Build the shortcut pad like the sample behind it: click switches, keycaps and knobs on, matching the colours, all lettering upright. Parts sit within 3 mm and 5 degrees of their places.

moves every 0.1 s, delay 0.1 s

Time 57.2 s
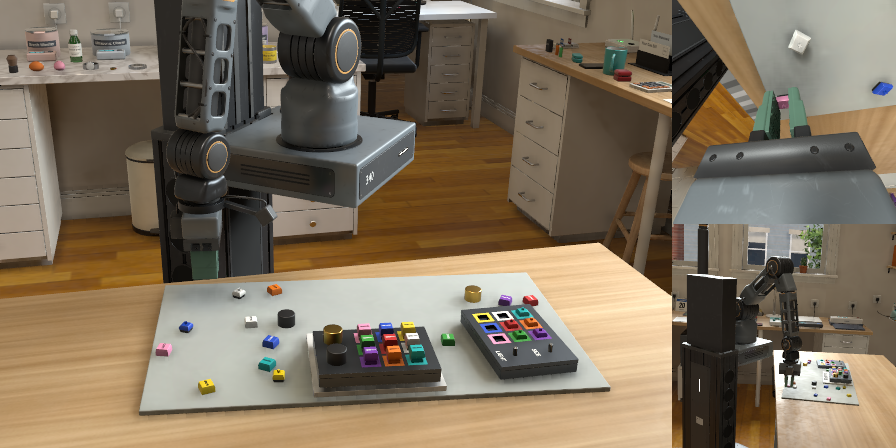C522 R452636531500600499509499400014e468506556

R553485479500498500500
R558493477
R559498476500498499500
R559501476
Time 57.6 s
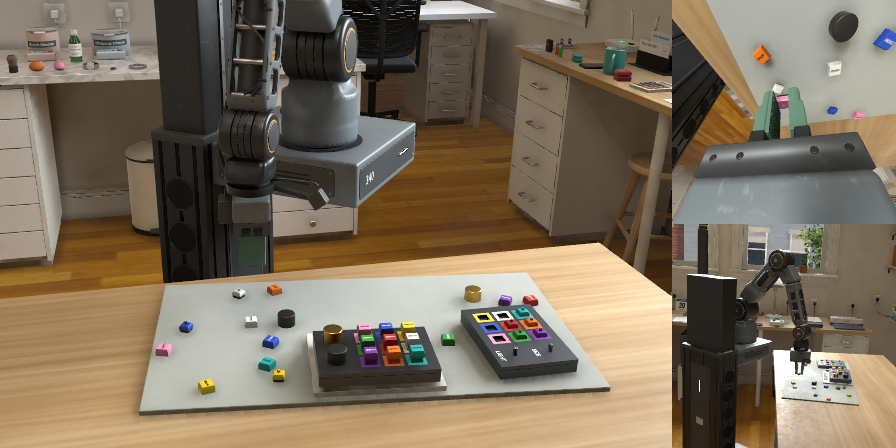C522 R475629522499600500511500401014e484503554

R559502476500499499500
R560502476500498499500
R560502476
R559502476499499500500
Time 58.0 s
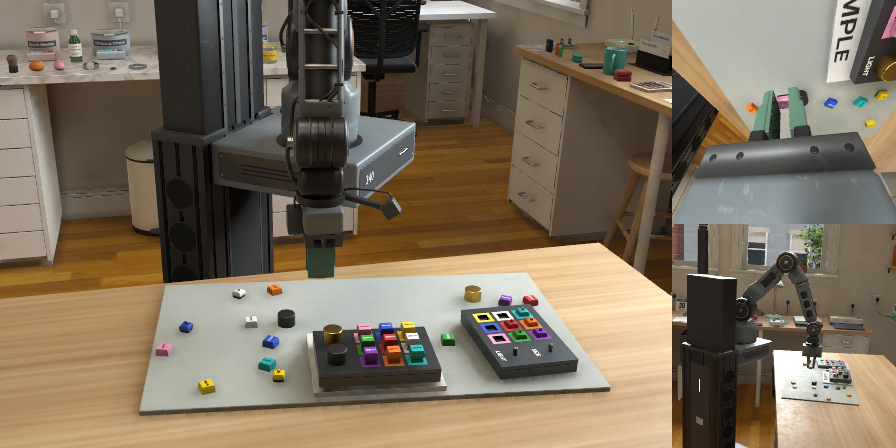C522 R501629511500600500514500401014e499506550

R559502476499498500500
R559502475500498499500
R559502475500498499500
R560503475
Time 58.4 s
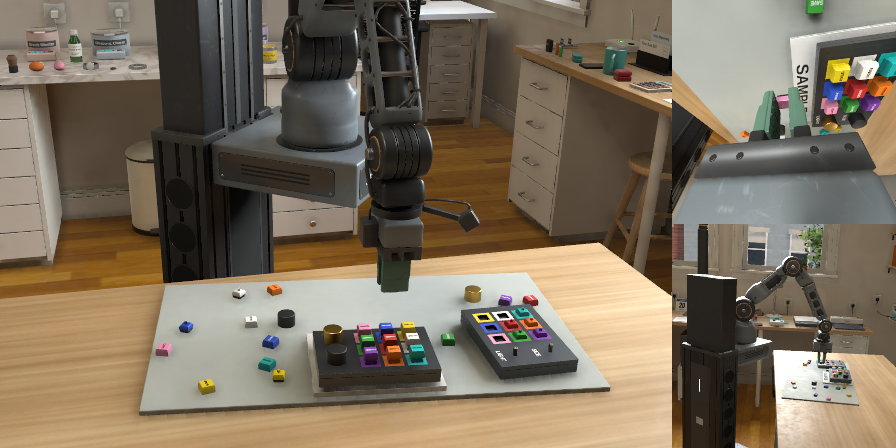C522 R527629500500600499517499401014e513513547

R559505476500499499500
R551509479500498499500
R541512483
R528514488
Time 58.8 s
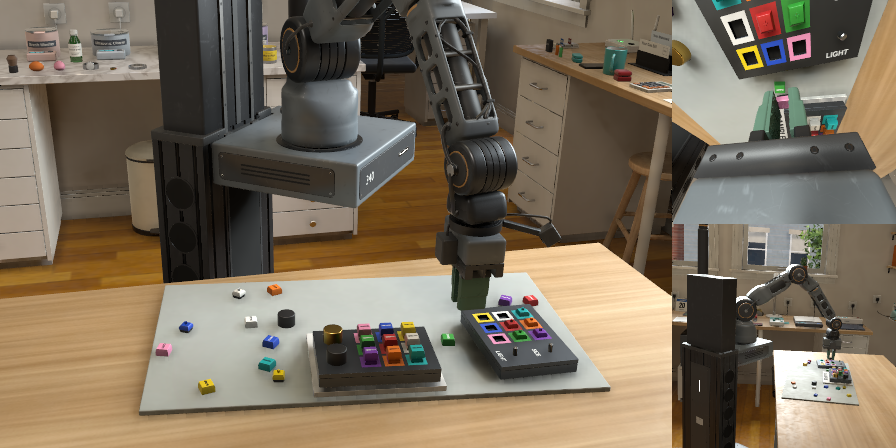C522 R550631491500600500519500402014e524524543

R516514493
R507511497
R502506499
hold
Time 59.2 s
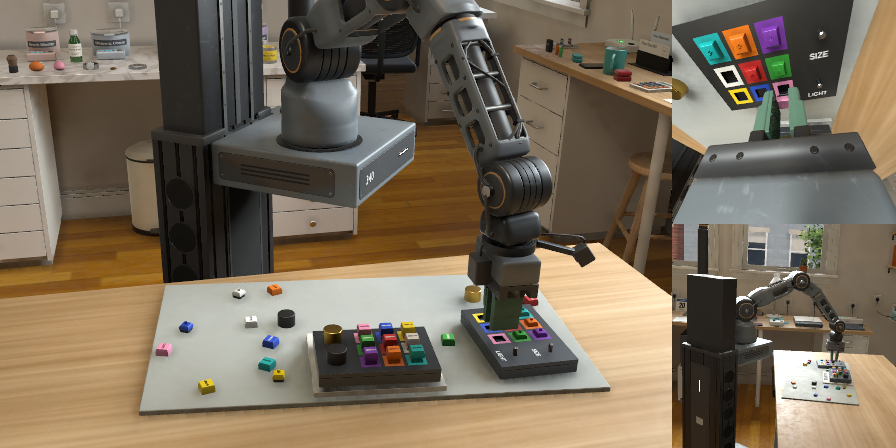C522 R557636488500600499519499402014e527528541

hold
hold
R500507500
R500512500
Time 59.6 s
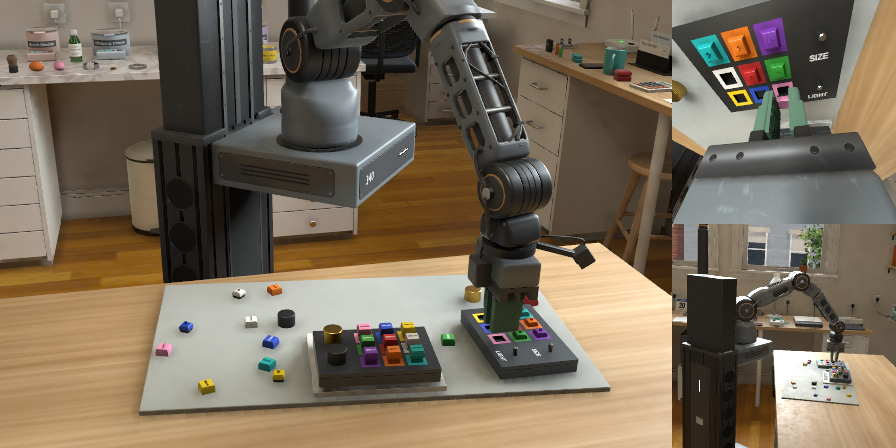C522 R556637488500600499519499402014e527529541

R500511500
R500508500
R500506500
R500505499
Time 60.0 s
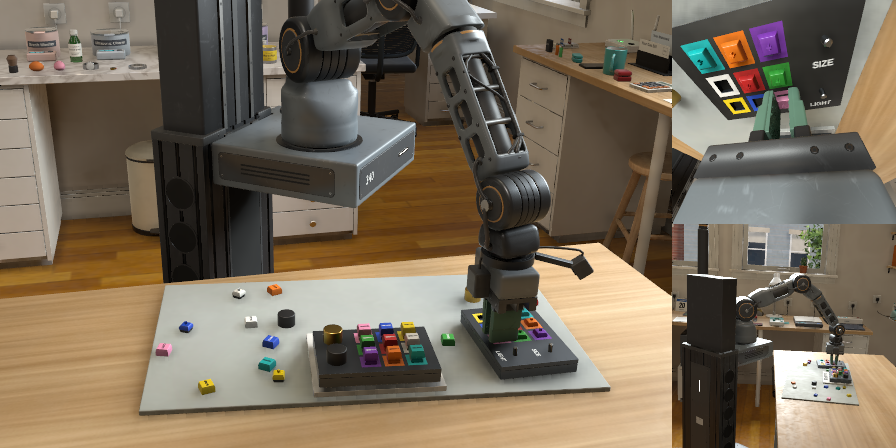C522 R556640488500600499519499402014e527531540

hold
R500503500
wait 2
R500507500
R500511500
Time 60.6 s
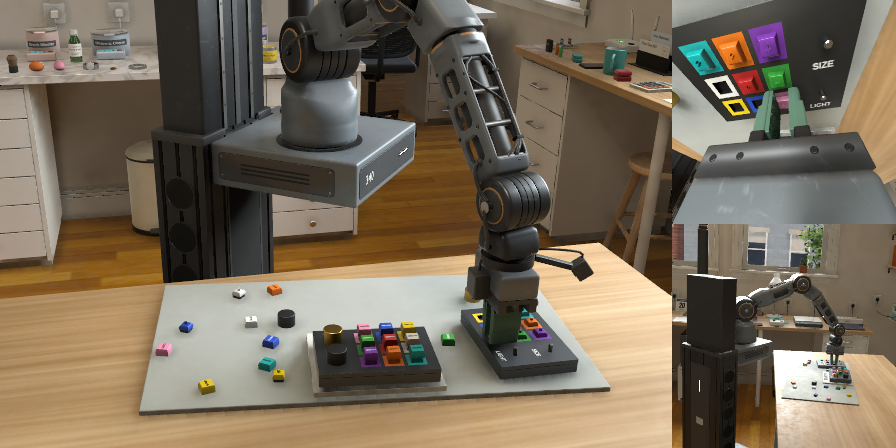C522 R556640488501600499519499402014e527532540

R500512500
R500513499
R500507499
R500501499
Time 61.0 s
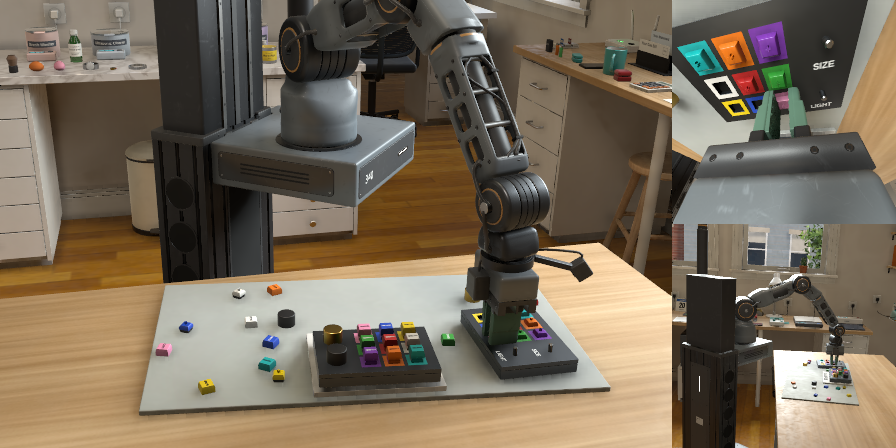C522 R556640488501600499519499402014e527532540

R500500500
R500499499
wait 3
R500499499500499500510
R500499499500499500505
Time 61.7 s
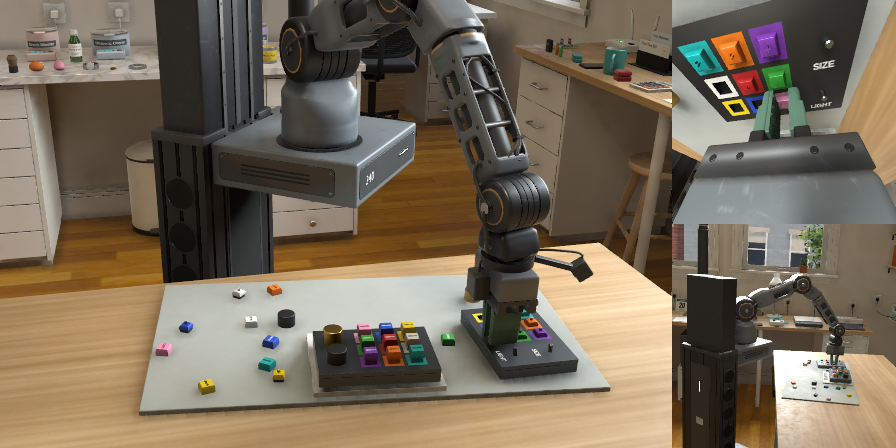C522 R556640488500600500519499402014e527532540

hold
hold
hold
R500502501
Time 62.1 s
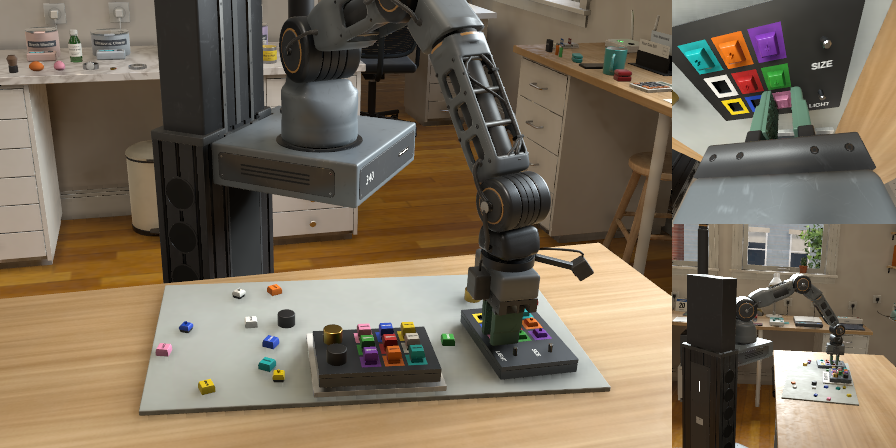C522 R556640488501600499520499402019e527531540

R500502501
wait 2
R500492500
R497483499500502500508
R485476496500511500500
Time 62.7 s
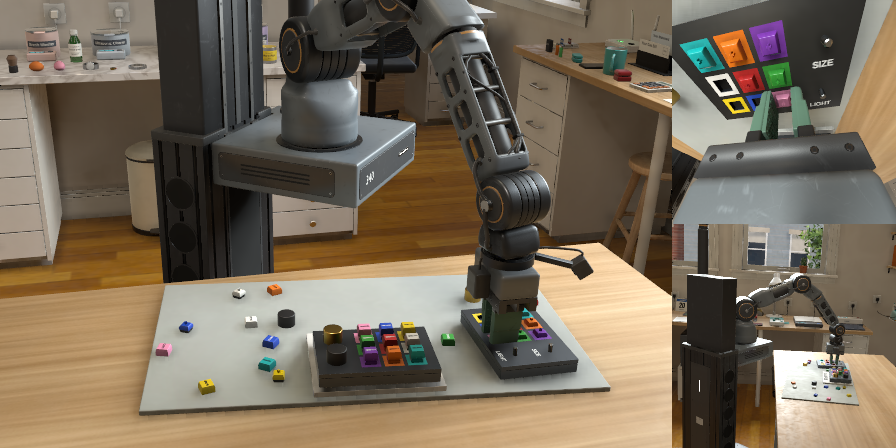C522 R556637488501600499520499402019e526529541

R470475492500521500500
R457480488500529500500
R450489487500534500500
R446496486500536500500
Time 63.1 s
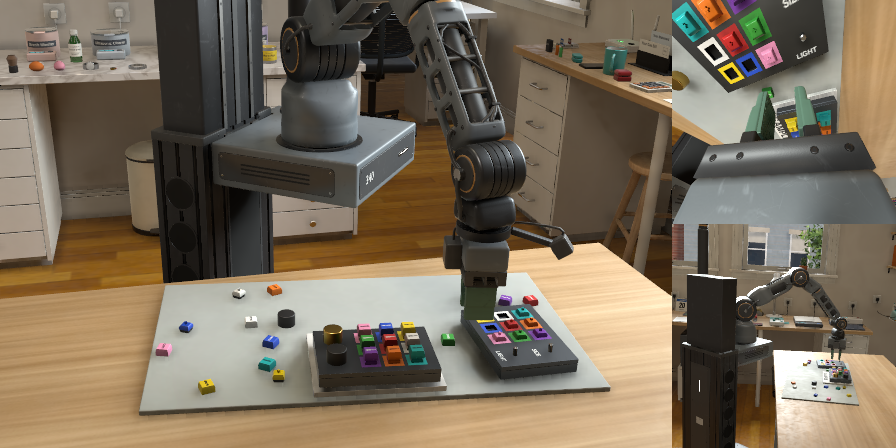C522 R542628484501600499484499401027e516521541

R446499485500537500500
R447501485501537501500
R448501485501536501500
R447502486500536500500
